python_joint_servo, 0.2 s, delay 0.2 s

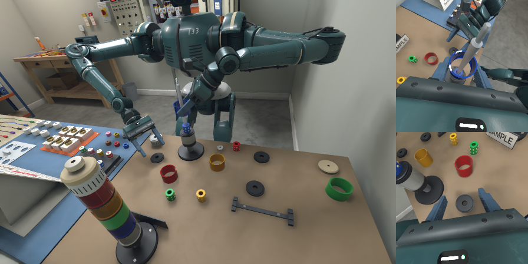R joints 96 35 -126 109 -131 11 42, 467 -15 62, 31 68 -66, 90 -43 -1, 74. L joints 83 68 -83 130 -81 45 -14, 390 106 208, 23 -71 -67, -95 -31 0, 55. Torso joints 373. Base. Camera 856 391 500, -71 -37 -60, -37 92 -13
right.servo_j([1.676, 0.606, -2.207, 1.894, -2.295, 0.195, 0.728])
right.gripper.move(0.074)
left.servo_j([1.453, 1.185, -1.447, 2.273, -1.416, 0.785, -0.238])
left.gripper.move(0.055)
torso.move(0.373)
base.move(0.000, 0.000, 0.000)

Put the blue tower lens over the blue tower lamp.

right.servo_j([1.675, 0.606, -2.206, 1.894, -2.296, 0.196, 0.728])
left.servo_j([1.365, 1.181, -1.524, 2.261, -1.523, 0.687, -0.266])
left.gripper.move(0.053)
